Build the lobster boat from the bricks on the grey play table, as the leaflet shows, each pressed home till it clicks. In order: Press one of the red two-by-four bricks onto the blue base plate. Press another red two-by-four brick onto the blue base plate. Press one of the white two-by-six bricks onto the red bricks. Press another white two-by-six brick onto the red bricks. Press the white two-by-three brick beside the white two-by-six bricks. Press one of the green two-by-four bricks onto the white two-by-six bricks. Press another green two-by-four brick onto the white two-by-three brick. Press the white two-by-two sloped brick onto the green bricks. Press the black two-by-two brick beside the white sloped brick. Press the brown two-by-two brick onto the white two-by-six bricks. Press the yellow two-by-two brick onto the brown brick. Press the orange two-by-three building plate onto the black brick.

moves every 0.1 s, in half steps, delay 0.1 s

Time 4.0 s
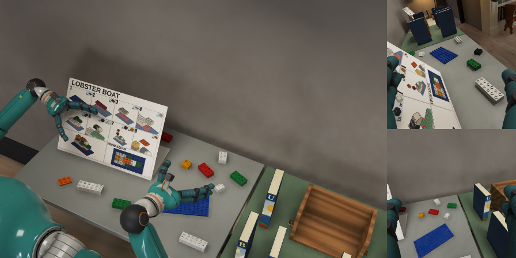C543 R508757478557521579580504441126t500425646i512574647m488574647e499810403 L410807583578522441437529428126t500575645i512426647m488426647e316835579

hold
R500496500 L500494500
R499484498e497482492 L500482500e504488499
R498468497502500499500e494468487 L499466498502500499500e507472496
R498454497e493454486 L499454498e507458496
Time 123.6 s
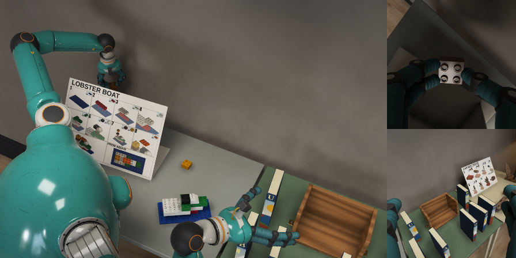C543 R556725423587521546546504411126t500425646i512574647m488574647e501773352 L434806645505597523599492515025t500520645i512478646m488478646e371732594

L554418455514540496500
L558426450514538496500
L562432445514536496500
L566440440513536494500
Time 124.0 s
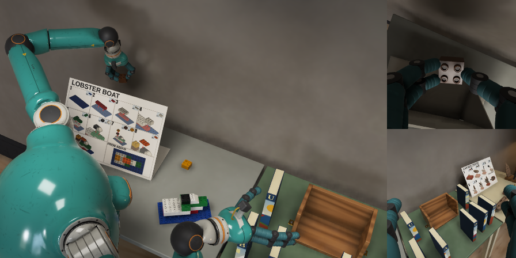C543 R556725423587521546546504411126t500425646i512574647m488574647e501773352 L447789635516594530598488484025t500520645i512478646m488478646e367733592

L567448434513536494500
L567462427511534495500
L568470421508532494500
L565482416507532496500
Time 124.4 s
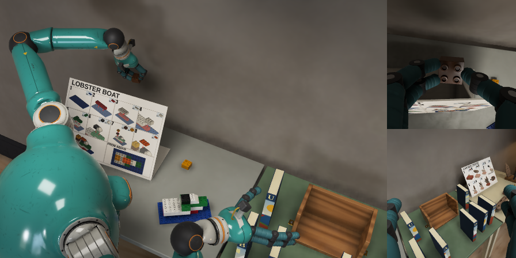C543 R556725423587521545546504411126t500425646i512574647m488574647e501773352 L459779623526590533591488461025t500520645i512478646m488478646e370731594

L561492414505532497500
L558504411503532498500
L555514409503530501500
L551524406501530502500
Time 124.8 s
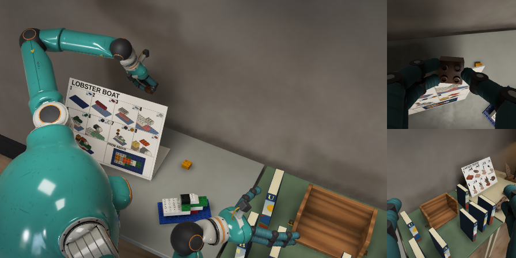C543 R556725423587521545546504411126t500425646i512574647m488574647e501773352 L473777604536588530579488440025t500520645i512478646m488478646e378729597

L546530407501530502500
L540538409501528504500e567488511
L536544409500528507500e573486509
L533546409500528507500e581490506
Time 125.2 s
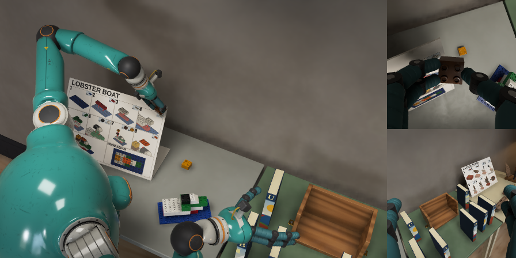C543 R556725423587521545546504411126t500425646i512574647m488574647e501773352 L483784584540589523565490424025t500520645i512478646m488478646e391727600

L528554409498526508500e587496505
L525556411498526511500
L523560412498526511500
L520564415497526514500
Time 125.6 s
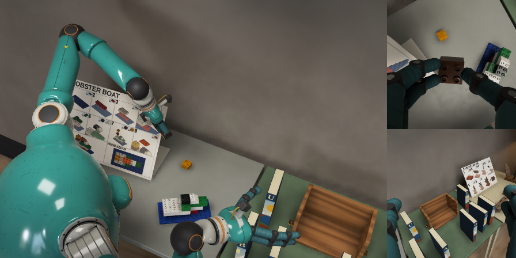C543 R556725423587521545546504411126t500425646i512574647m488574647e500773352 L490796561537592514547495412025t500520645i512478646m488478646e410726601

L517566414498526516500e606514482
L515568418498524518500
L512570420498522518500
L508572422499522520500
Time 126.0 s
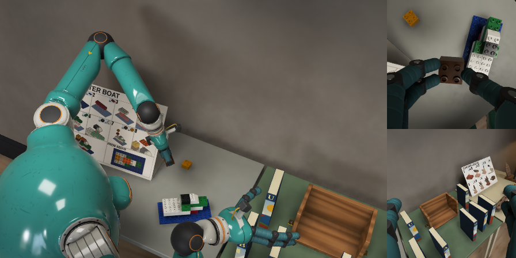C543 R556725423586521545546504411126t500425646i512574647m488574647e501773352 L494811543527596507530498405025t500520645i512478646m488478646e434730597

L506574426499520524500
L505568435499518524500
L504560445500514522500e572534452
L501544461501510516500
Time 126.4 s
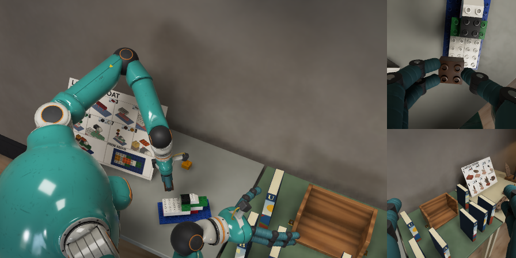C543 R556725423587521545546504411126t500425646i512574647m488574647e501773352 L495826528511599504516502401025t500520645i512478646m488478646e454739588

L499526477499506510500
L499512491
L501504497
hold
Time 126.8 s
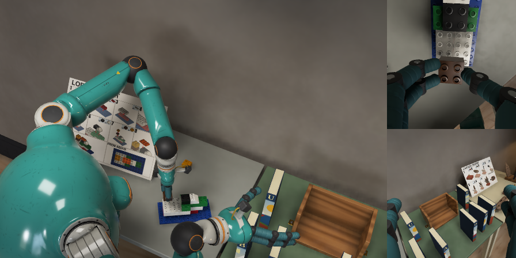C543 R556725423586521545546504411126t500425646i512574647m488574647e501773352 L494831523504600504513503401025t500520645i512478646m488478646e462742582

hold
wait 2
L500512500503500501500
L502526499504500499500t500470485i500527488
L502536499504500499500
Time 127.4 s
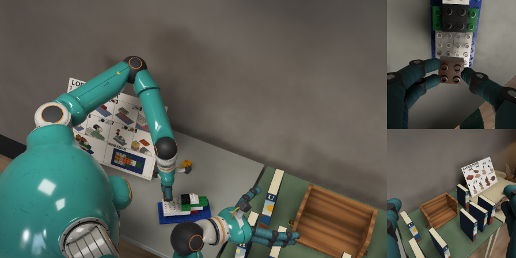C543 R556725423586521546546504411126t500425646i512574647m488574647e501773352 L494832523504600504513504401025t500520645i512478646m488478646e462743582

L500538500
L499530498
L500518500
L500512500
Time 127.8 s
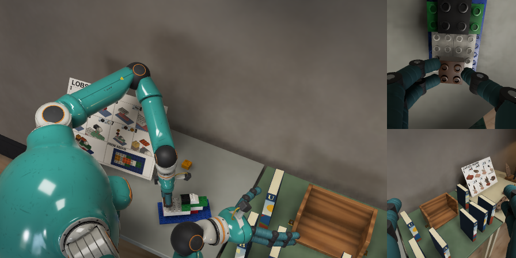C543 R556725423586521546546504411126t500425646i512574647m488574647e501773352 L495840523504600506512506401025t500521645i512479646m488478646e464748580

L500510500
L500512500503498501500
L500516500
L499518498506500501500
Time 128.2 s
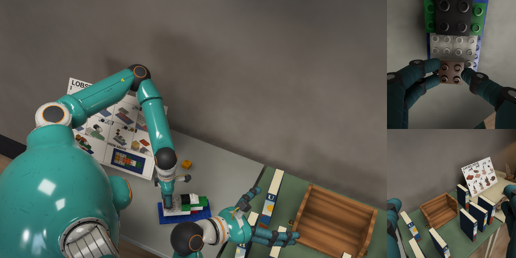C543 R556725423587521546546504411126t500425646i512574647m488574647e501773352 L495842523505600507513506401025t500521645i512479646m488479646e465750580

L499520498506500501500
hold
L498516501t500470485i500527490m500526490
hold
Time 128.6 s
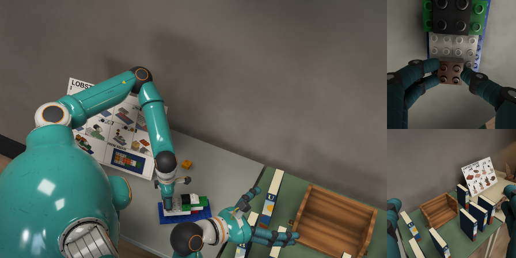C543 R556725423586521546546504411126t500425646i512574647m488574647e501773352 L495843523504599510513509401025t500519644i512478646m488478646e467750578

hold
L498506501501500502500t500484494i500514496m500514496
L498498501t500501500i500501500m500501500
L498498501t500501500i500499500m500499500
Lt500502500i500498500m500498500
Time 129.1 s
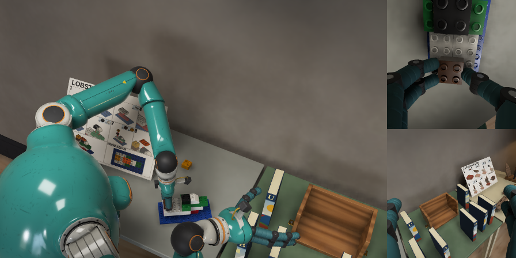C543 R556725423586521546546504411126t500425646i512574647m488574647e501773352 L495843523504599510513510401028t500521644i512477647m488477646e467750578

Lt500502500i500497500m500497500
Lt500506500i500495500m500495500
Lt500508501
Lt500506501
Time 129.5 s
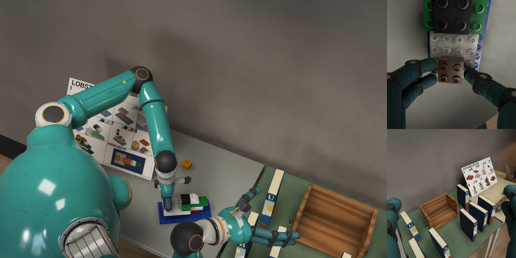C543 R556725423587521546546504411126t500425646i512574647m488574647e501773352 L494843523504599510513510401034t500524644i512474647m488473647e467750578

L500498500
L500492500
L501482502502500499500t500504500i500496500m500496500
L503466508502496496500t500505500i500495500m500495500e492470503
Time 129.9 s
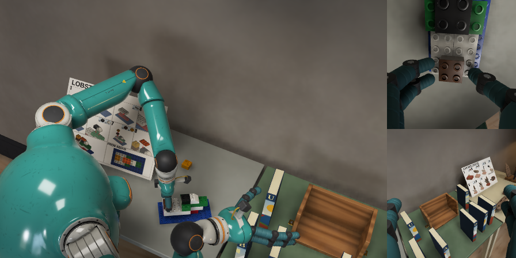C543 R556725423587521546546504411126t500425646i512574647m488574647e501773352 L495841523504599511513510401043t500530645i512471647m488471647e467749578

L506452520504488495500m500496500e485460510
L512446543507478493500e474458519
L516452564508470490500e466464528
L525462582508464487500
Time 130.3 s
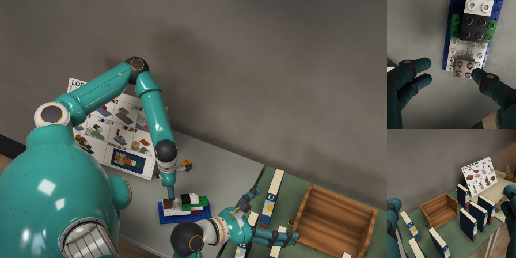C543 R556725423586521546546504411126t500425646i512574647m488574647e501773352 L496831529507599515525513404051t500535645i512466647m488466647e463742580

L526478593510462486500
L529490598511462483500
L529502598509462482500
L528514599508464480500
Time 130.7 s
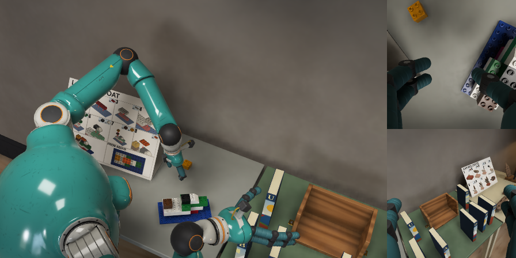C543 R556725423586521546546504411126t500425646i512574647m488574647e501773352 L503827550513596524552514416052t500535645i512466647m488466646e454738588

L526524598508464480500
L526536590508464480500e482522517
L525548584507464478500e491528511
L521558568506468479500
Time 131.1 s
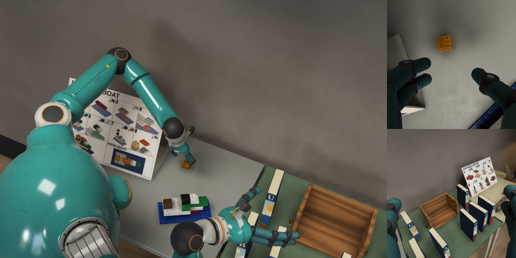C543 R556725423586521546546504411126t500425646i512574647m488574647e501773352 L509833570519592534575509434052t500535645i512466647m488466647e448742593

L514560551504472481500
L508548531504480485500
L504532514503488491500
L502516503501494494500
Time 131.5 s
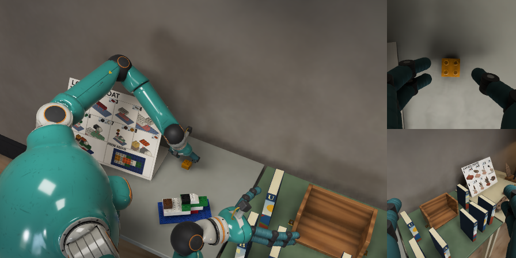C543 R556725423586521546546504411126t500425646i512574647m488574647e501773352 L511844580523588541586501449052t500535645i512466647m488466647e448750594

hold
hold
hold
L501506502498500504500
L502512503493502507500
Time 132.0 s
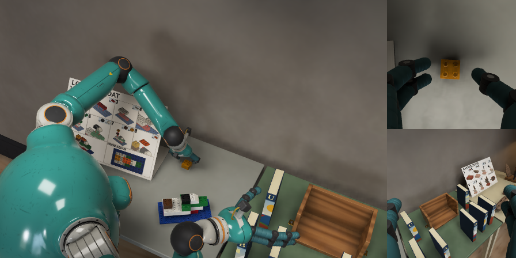C543 R556725423586521546546504411126t500425646i512574647m488574647e501773352 L512845581524588541587500451052t500535645i512466647m488466647e448752594

L504520507486502512500
L506526508482500517500t500496500i500505500m500504500
L505528504482500517500t500495500m500505500
L504528502484500513500i500505500m500505500
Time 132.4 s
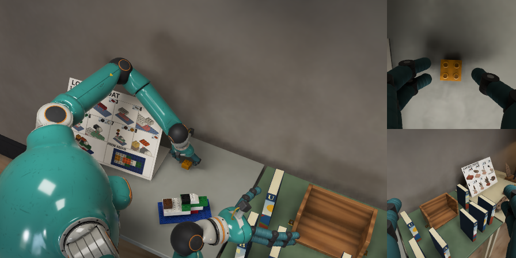C543 R556725423586521546546504411126t500425646i512574647m488574647e501773352 L512849582516593533587503450051t500534645i512467647m488467647e449753593

L501524502488500508500t500495500i500505500m500505500
L501516502493500504500t500495500i500506500m500505500
Lt500495500i500506500m500505500
L500502500t500495500i500506500m500505500
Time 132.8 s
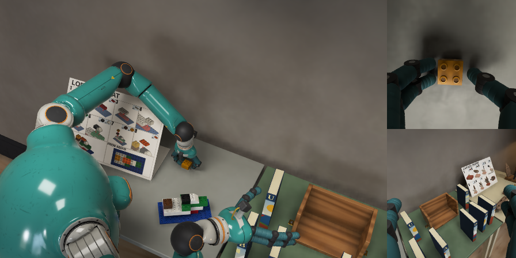C543 R556725423586521546546504411126t500425646i512574647m488574647e501773352 L512854582509596525586505450038t500528645i512473647m488473647e450756593

Lt500495500i500506500m500505500
Lt500495500i500506500m500505500
Lt500499500i500501500m500501500
Lt500488495i500510496m500509497
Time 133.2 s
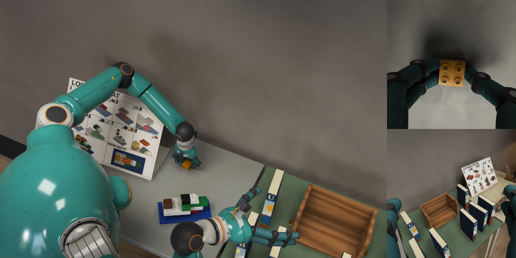C543 R556725423586521546546504411126t500425646i512574647m488574647e501773352 L512854582509596525586505450027t500523645i512479647m488478646e450757593

Lt500475489i500519492m500518493
Lt500467483i500526488m500525489
hold
L500492500i500526489m500525490
L499480498500502500500
L496462491498508494500
L490448478496516486500e466460518
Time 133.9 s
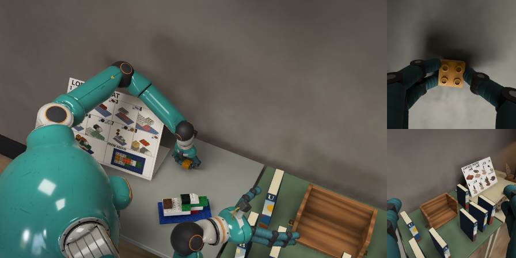C543 R556725423586521546546504411126t500425646i512574647m488574647e501773352 L512853582510596525586504449025t500521644i512480646m488479646e449756593

L483440456496526479500
L477440436498536475500
L471450416502540482500
L470458405507542488500
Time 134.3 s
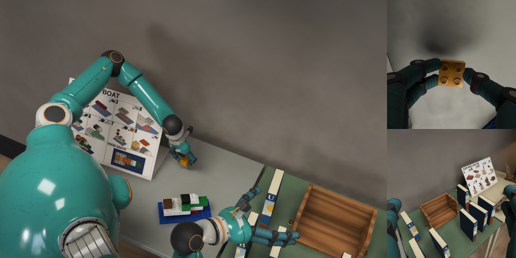C543 R556725423586521546546504411126t500425646i512574647m488574647e500773352 L509841573527594519575492434025t500521644i512480646m488479646e440747598

L469468398511542498500
L468476394513540506500e547484476
L470480393512540511500e564484462
L468486394510540515500e569486456
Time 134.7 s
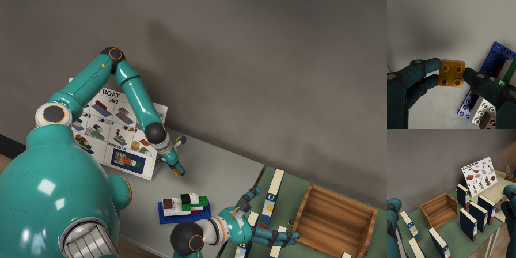C543 R556725423587521545546504411126t500425646i512574647m488574647e501773352 L503833551536592516551495414025t500521644i512480646m488479646e444744595

L470490400505538518500e566488451
L474496410502536521500
L482496433499528517500
L487500456498518511500
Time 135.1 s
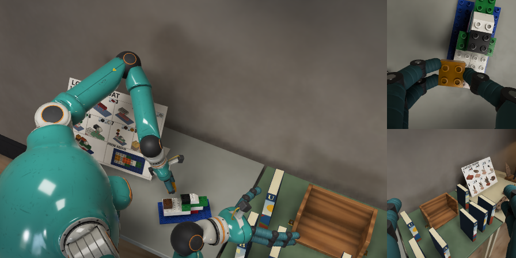C543 R556725423587521545546504411126t500425646i512574647m488574647e501773352 L496831529528595511524504403025t500521644i512480646m488479646e458741586

L493500478
hold
hold
hold
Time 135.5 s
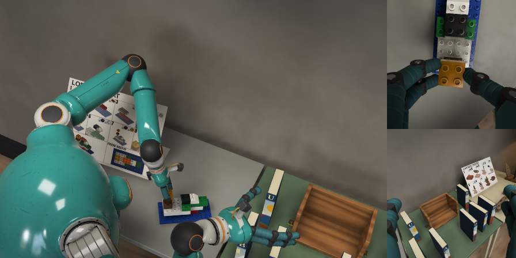C543 R556725423586521546546504411126t500425646i512574647m488574647e501773352 L494830523524597508516504401025t500521644i512480646m488479646e461741583

L500510500
L500520500
L500526500
L503526501
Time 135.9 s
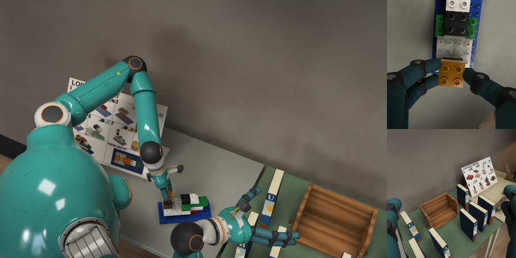C543 R556725423586521546546504411126t500425646i512574647m488574647e501773352 L494833523524597508516504401025t500521644i512480646m488479646e461743583

L502520499
L500514500
L500508500
L500508500
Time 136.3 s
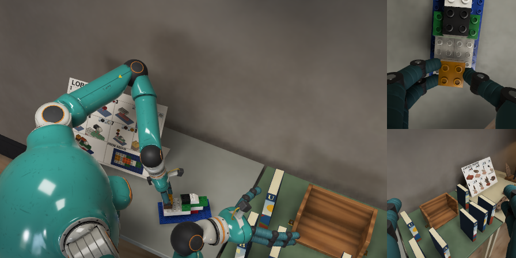C543 R556725423586521546546504411126t500425646i512574647m488574647e501773352 L495837523524597508516504401025t500521644i512480646m488479646e462746582

L500512500503500501500
L500514500
L500518500506500501500
L500522500506500501500
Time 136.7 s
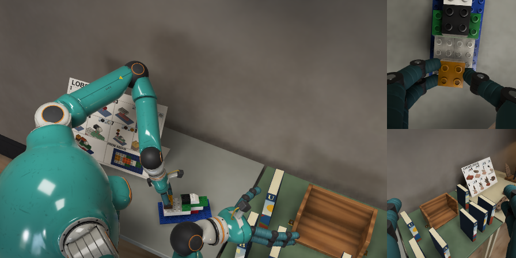C543 R556725423587521546546504411126t500425646i512574647m488574647e501773352 L495839523525596510516506402025t500521644i512479646m488479646e463747582

L500518500504500502500
hold
hold
L498506501t500477490i500521493m500520493e503498498
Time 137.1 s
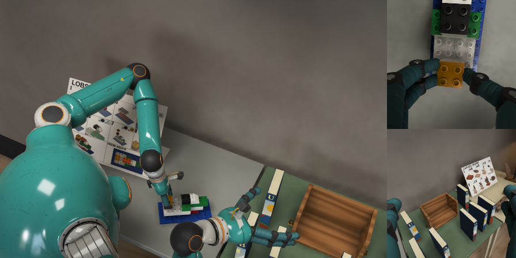C543 R556725423586521546546504411126t500425646i512574647m488574647e501773352 L495839523524596512516508402025t500520644i512479646m488478646e465748580

L498498501500500500500t500492497i500507498m500507498e501492497
Lt500501500i500499500m500499500
Lt500502500i500498500m500498500
L500500500t500502500i500497500m500497500
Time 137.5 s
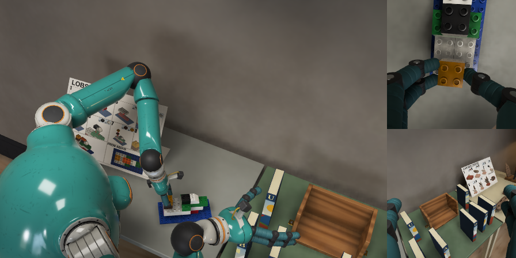C543 R556725423586521546546504411126t500425646i512574647m488574647e501773352 L495839523524596512516509402029t500522644i512477647m488477646e465747580

Lt500503500i500496500m500496500
Lt500506501i500494500m500495500
Lt500506501
L500498500i500497500
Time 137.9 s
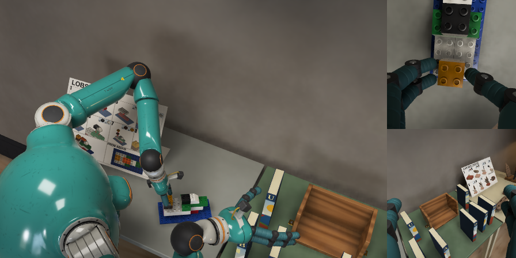C543 R556725423586521546546504411126t500425646i512574647m488574647e501773352 L495839523524596512516509402036t500526644i512473647m488473646e465747580

L500494500
L500486500
L500474500
L500462500
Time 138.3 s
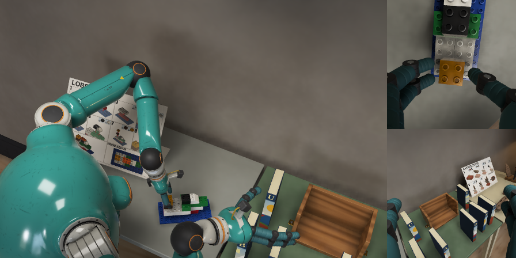C543 R556725423586521546546504411126t500425646i512574647m488574647e501773352 L495837523524596512516508402042t500530645i512471647m488471646e464746580

L500454500
L500454500
L500462500
L500472500
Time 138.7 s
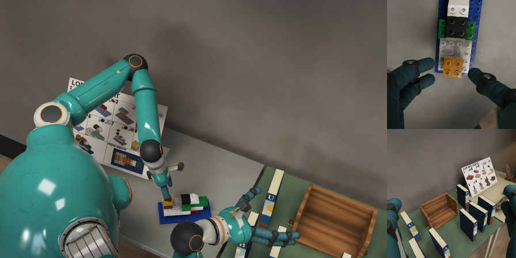C543 R556725423586521546546504411126t500425646i512574647m488574647e501773352 L495827523525596512516508402042t500530645i512470647m488471646e462740581

L500486500
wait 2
L500500500t500501501
Lt500507503i500494502m500493502
Lt500521505i500479504m500479504
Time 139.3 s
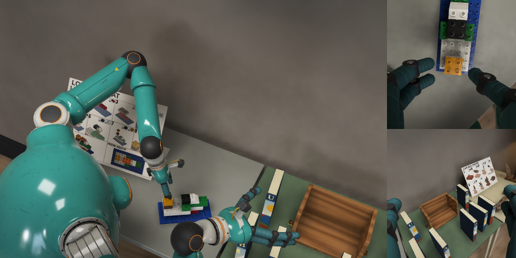C543 R556725423586521546546504411126t500425646i512574647m488574647e501773352 L495824523524596512516508402043t500531645i512470647m488471646e461737581

Lt500533502i500470502m500467502
Lt500536498i500463498m500467499
Lt500525496m500475497
Lt500515496m500485497
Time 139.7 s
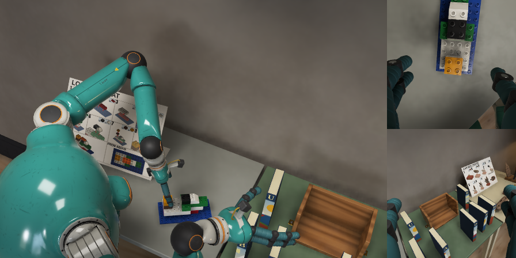C543 R556725423586521546546504411126t500425646i512574647m488574647e501773352 L495824523524596512516508402114t500567648i512435649m488436649e461737581

Lt500506498i500495498
Li500498499
Lt500500499 B499500501
Lt500499500 B493497510
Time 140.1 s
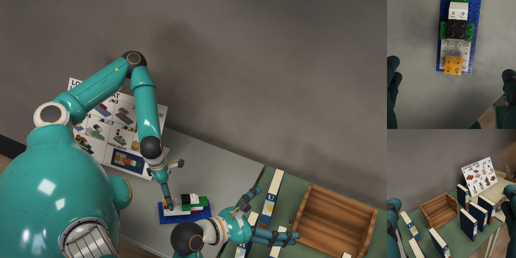C543 R556725423586521546546504411126t500425646i512574647m488574647e501773352 L495824523524596512516508402126t500576645i512427647m488426647e461737581

B482492526
B470486544
B460481556
B455478563
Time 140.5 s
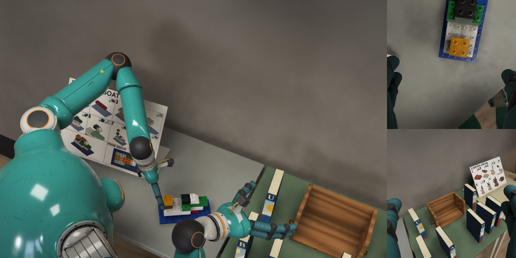C543 R555725428583522551552504415126t500425646i512574647m488574647e504773352 L486825523523596514523508403126t500575645i512426647m488426647e448737578

B456479563
B461482556
B471486543
B483492526
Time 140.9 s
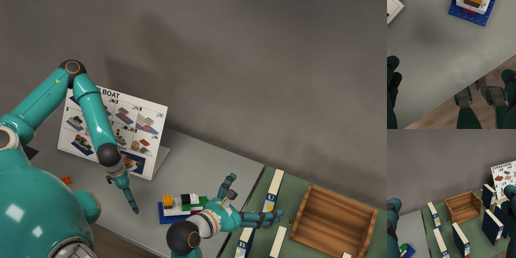C543 R545725436571521567568504426126t500425646i512574647m488574647e510773353 L459824516520596518542508410126t500575645i512426647m488426647e415737565

hold
hold
hold
hold
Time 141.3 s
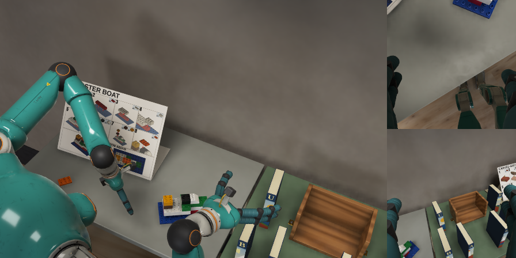C543 R544725438569521569570504429126t500425646i512574647m488574647e512773354 L456824516520596519544508411126t500575645i512426647m488426647e407737561

hold
hold
hold
hold
